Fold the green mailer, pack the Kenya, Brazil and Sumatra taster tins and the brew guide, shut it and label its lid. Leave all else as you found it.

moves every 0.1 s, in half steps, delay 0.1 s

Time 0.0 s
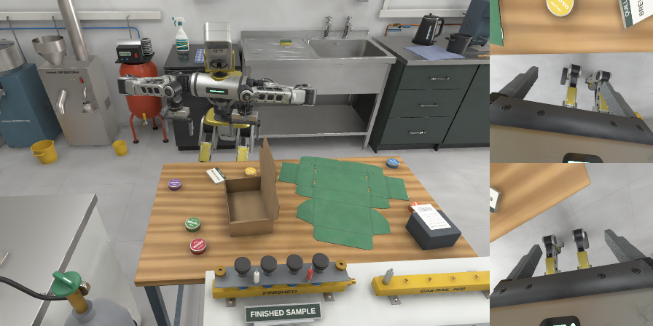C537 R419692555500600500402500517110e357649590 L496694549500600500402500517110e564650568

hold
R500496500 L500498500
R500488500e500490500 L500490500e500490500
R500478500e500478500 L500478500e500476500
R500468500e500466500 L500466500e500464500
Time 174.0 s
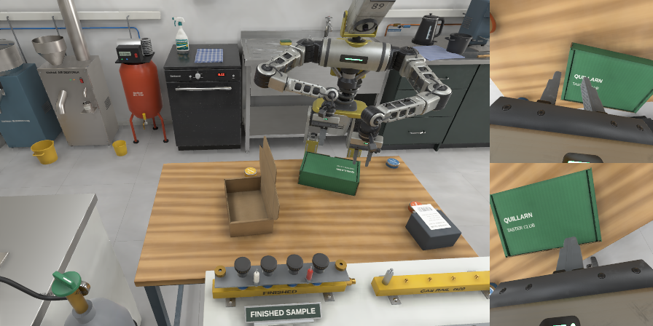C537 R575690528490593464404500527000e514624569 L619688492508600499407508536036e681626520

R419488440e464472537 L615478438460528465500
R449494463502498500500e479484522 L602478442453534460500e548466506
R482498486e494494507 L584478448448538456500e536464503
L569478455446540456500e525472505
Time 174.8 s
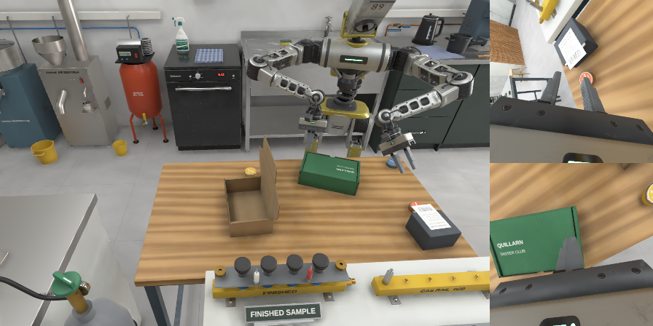C537 R564689520491593465403500525000e509621574 L652679472536553423459583538036e696617522

L530478474445538458500
R500500500 L525478477448538456500e530538512
L520480482451536459500e543552519
L514486491467522475500e535540518
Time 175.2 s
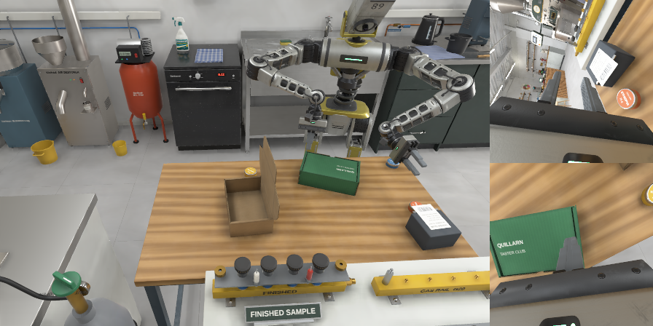C537 R564688520491593465403500525000e509620574 L658674467522510403495599509036e702623525

L505494497486510491500e513514507
hold
hold
L499542496506500501500e503536507
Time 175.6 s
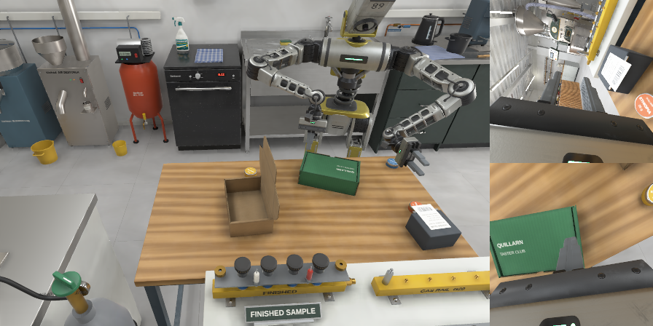C537 R564689520491593465403500525000e509620574 L658673466518503402499600503036e703625526

L502582490510500502500e503570515
L504602489512500502500
L502600488512500502500
L502596480510500502500
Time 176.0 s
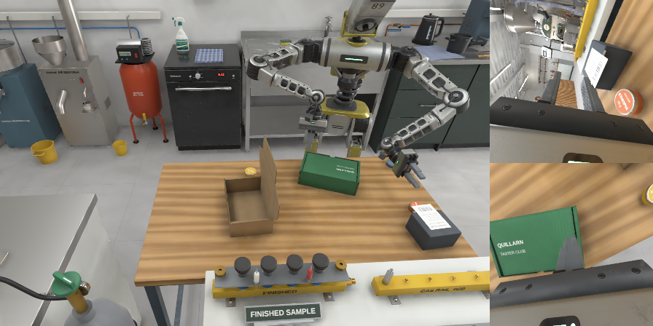C537 R564689520491593465403500525000e509620574 L659692464518511402498599511036e702638528

L507584469510500502500
L509554455
L509524447
L508508453e485498495
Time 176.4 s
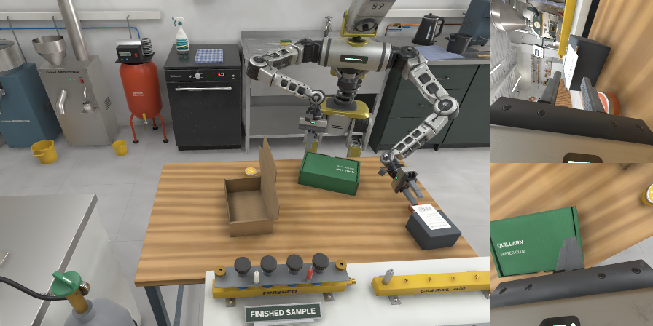C537 R564689520491593465403500525000e509620574 L661705455518515403497599515036e696644528

L507502467e489494494
L504500482
hold
hold
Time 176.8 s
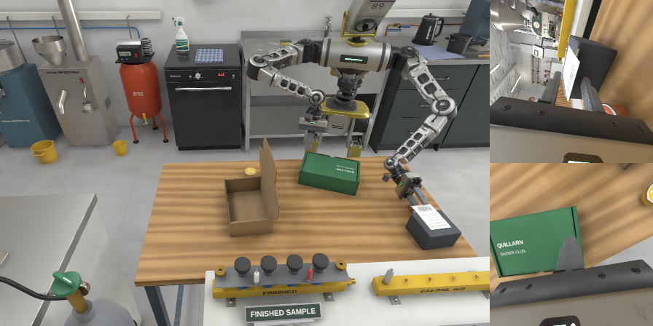C537 R564689520491593465403500525000e509621574 L661705450517515403497599515036e695644528

hold
L500500500500500500464
hold
hold
hold
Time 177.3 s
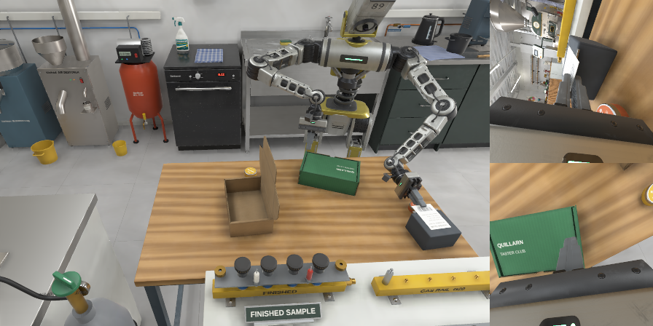C537 R564689520491593465403500525000e509620574 L662705450518515403497599514000e695644528

R495494483509502498500 L494498527
R490482451526506493500 L486482575
R488468430539508490500 L482460605
R489464424542508486500 L483440601e536470503
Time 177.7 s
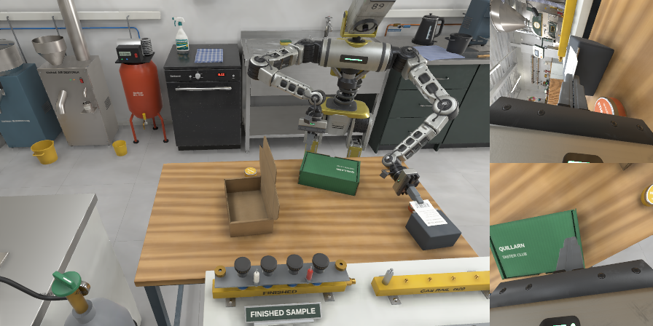C537 R563686513493597477404500528000e513618569 L660702461517515403497599515000e700642529

R492472441533506489500 L484424587500500500500e529464500
R494486470516502493500 L482408574e525462499
R497496493504500499500 L465418568500504500500e507472495
L429454565500510498500e468498485
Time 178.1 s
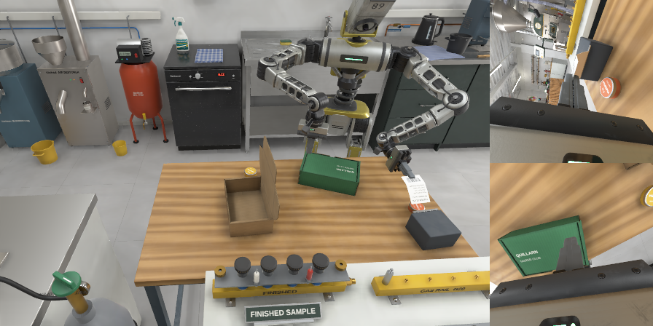C537 R561681503499600497405500530000e520617563 L656686479517516403497599516000e705634528

L399490565502514498500e435522480
L386508564504518499500e420534483
L386508564504522501500e419528487
L388510564504526501500e420526491
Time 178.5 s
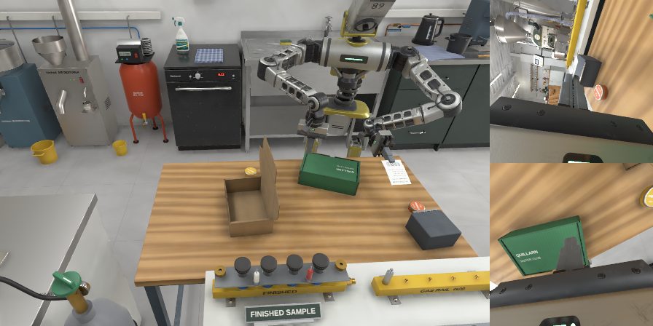C537 R561681503499600497405500531000e520617563 L634683493505519402500598519000e689640525

L386510564504528499500e419524497
L386510566506526499500e418524503
L386508566506526499500e417522507
L386510566506526499500e416522513
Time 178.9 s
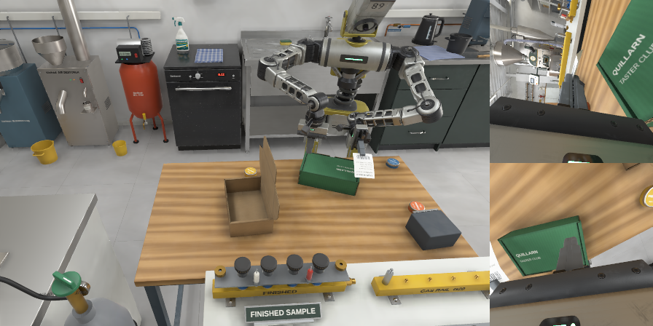C537 R561681503499600497405500531000e520617563 L610685507487522403504597522000e672645525

L388510566504522499500e414522519
L388508564504518501500e412522529
L411508555504514501500e431518526
L453504529502508500500
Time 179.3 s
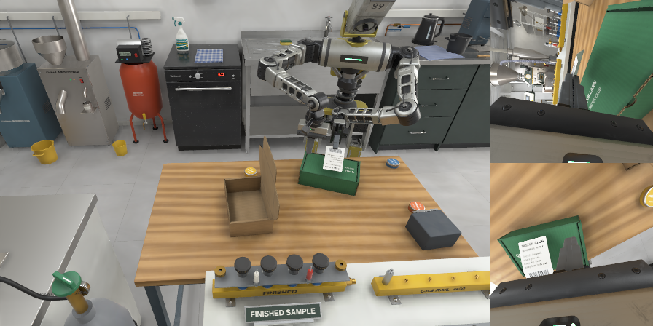C537 R561681504499600497405500531000e520617563 L586687520472525407507597524000e654650530

hold
hold
hold
hold
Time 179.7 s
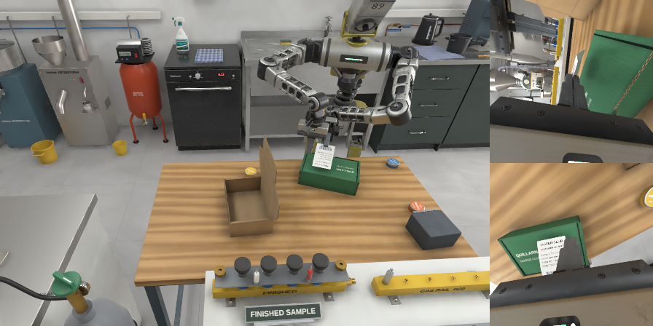C537 R562681504499600497405500531000e520617563 L583688523470526408508597525000e653650531

L500520500
R504504499 L502538502
R520520500 L502540509
R540540504 L502532511
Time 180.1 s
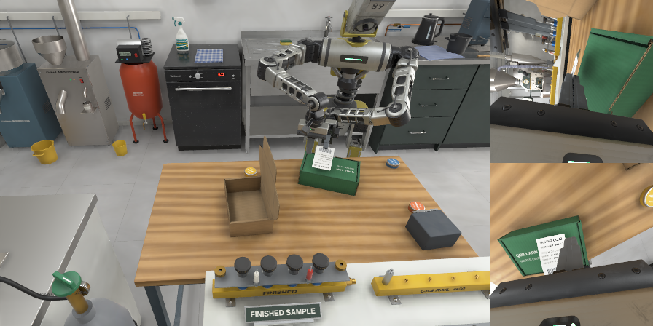C537 R562682503499600497405500531000e521618562 L583693523470526408508597524000e653653533

R550550504 L502528511
R550552504 L502528511
R550552504 L502526509
R546550504 L503522507
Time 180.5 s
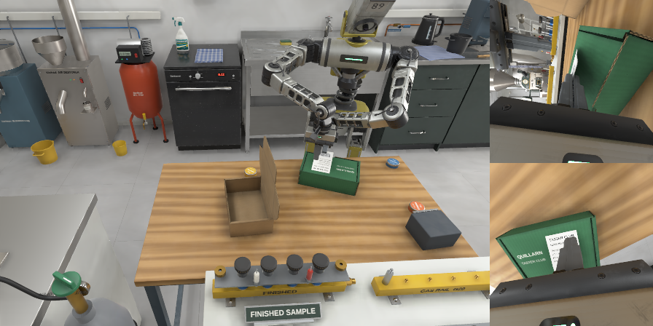C537 R572693504499600497405500531000e527624558 L584699525470526408508597525000e652657535

R530552504
R511552506e511522498 L502504502
R501542504e506514499
R500528502
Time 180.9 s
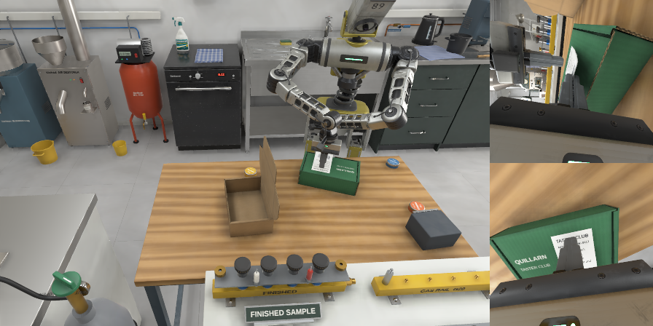C537 R578703505499600497405500531000e530629557 L584701526470526408508597525000e652658536

R500514500
hold
hold
L500500500500498500514
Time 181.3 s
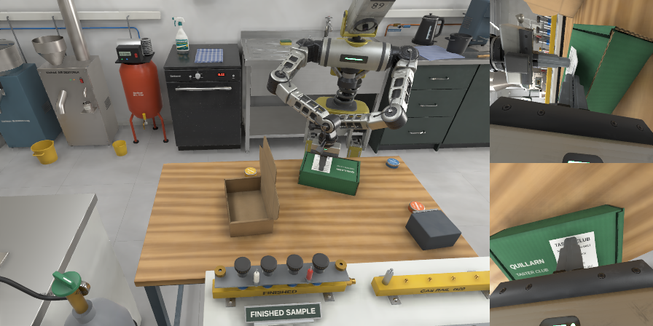C537 R578705505499600497405500531000e531630557 L584701526470526408508597524000e652658536

hold
L500500500500500500500
hold
L501500504
L504498511
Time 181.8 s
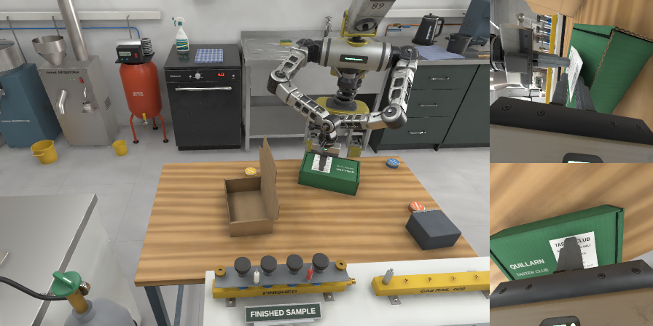C537 R578705505499600497405500531000e531630557 L584701526471526408508597524014e652658536

L508496522507500497500e509512504
L509494526517500495500e518512502
L511494527526500491500
L510494529533500491500
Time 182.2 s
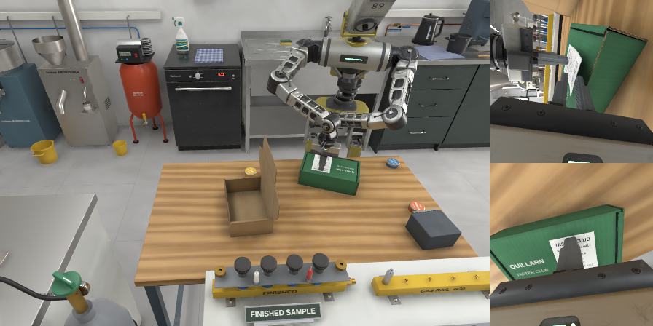C537 R578705505499600497405500530000e531630557 L586700531471534410510594532014e655659536

L510490531535500489500
L511486535535500489500
R501500506 L534480515539494492500e530486482
R505482517 L572474478543484499500e578474467
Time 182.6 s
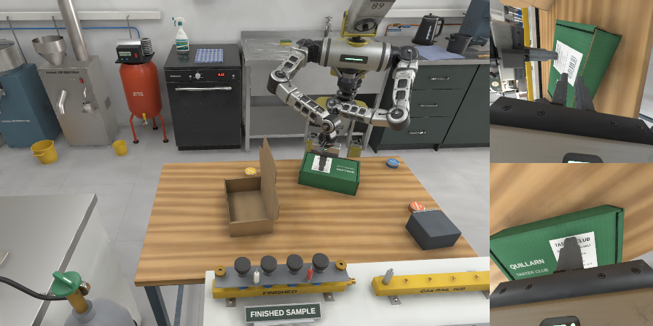C537 R578705505499600497405500531000e530630557 L588697538475558422517581555014e659658534

R510474531 L601470448546478506500e622468466
R515484544 L610470441545476507500e642466477
R513508546 L608468443548474506500
R508524528 L606468443548474504500
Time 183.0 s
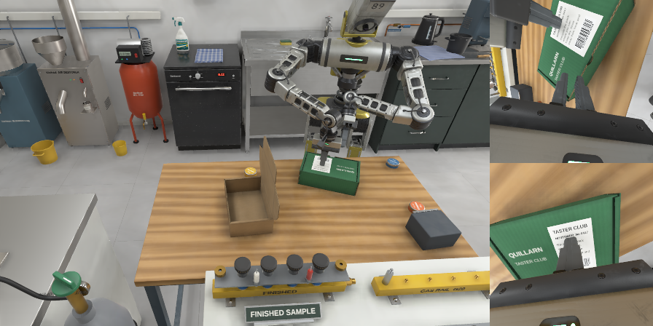C537 R580702513499600497405500531000e527628559 L609691528483580443504558581014e687651529

R506516518 L583476456536480503500
R508490520 L541488480518490504500
R508476532 L509498496504498501500
R514486550
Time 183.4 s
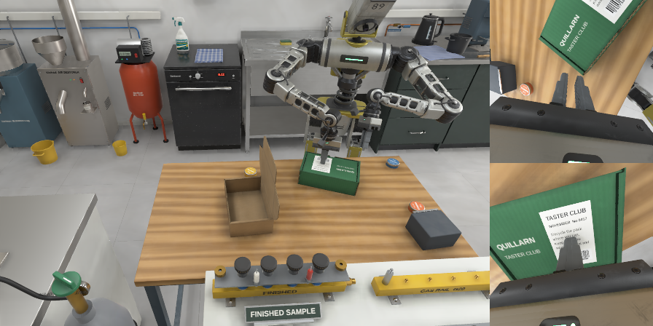C537 R582703518499600497405500531000e525628560 L623687521486591460493539592014e701646531

R516508548
R510526531e500508502
R503514513 L500500500
R502480502
